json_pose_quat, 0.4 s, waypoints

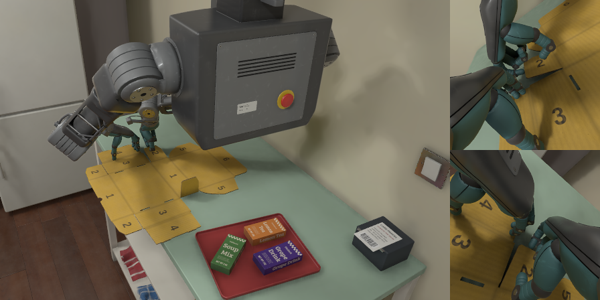R 529 70 26, -27 -6 -96, 96 -11 -26, 29, tips 16 17 107, 16 79 108, 6 43 74, -10 40 66. L 567 157 16, 2 -1 -100, -24 97 -2, 86, tips 15 4 124, 21 -97 125, 4 -97 125, -12 -98 122. Base. Camera -738 481 865, 73 -43 -53, -48 -87 5
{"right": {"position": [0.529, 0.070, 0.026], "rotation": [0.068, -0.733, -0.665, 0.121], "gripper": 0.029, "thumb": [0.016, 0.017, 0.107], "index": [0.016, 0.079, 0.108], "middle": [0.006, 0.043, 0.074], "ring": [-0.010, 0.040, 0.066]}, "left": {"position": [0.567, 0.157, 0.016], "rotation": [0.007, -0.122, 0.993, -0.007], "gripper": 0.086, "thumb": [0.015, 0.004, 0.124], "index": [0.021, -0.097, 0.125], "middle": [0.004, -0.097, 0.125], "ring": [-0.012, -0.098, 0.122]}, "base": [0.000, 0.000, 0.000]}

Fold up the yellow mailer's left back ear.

{"right": {"position": [0.501, 0.067, 0.053], "rotation": [0.071, -0.733, -0.665, 0.124], "gripper": 0.023, "thumb": [0.016, 0.017, 0.106], "index": [0.017, 0.067, 0.106], "ring": [-0.010, 0.040, 0.067]}, "left": {"position": [0.559, 0.160, -0.004], "rotation": [0.001, -0.123, 0.992, 0.002], "gripper": 0.071, "thumb": [0.012, -0.004, 0.125], "middle": [0.001, -0.101, 0.127], "ring": [-0.013, -0.098, 0.122]}}
